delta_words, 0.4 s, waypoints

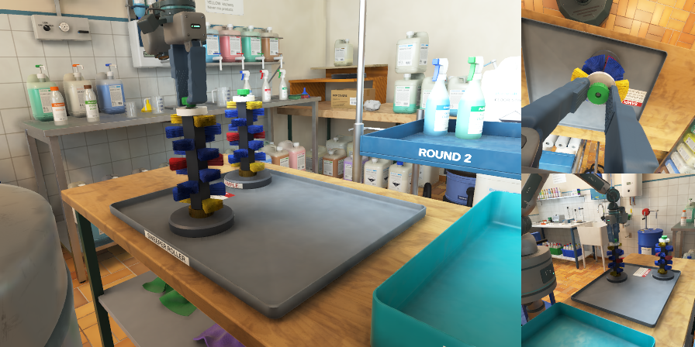R -144 43 688, 0 100 0, -62 0 78, 31. Camera 303, -1 28 96, 100 4 0

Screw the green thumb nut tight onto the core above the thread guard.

R right 12 away 4 cw 53 close 30
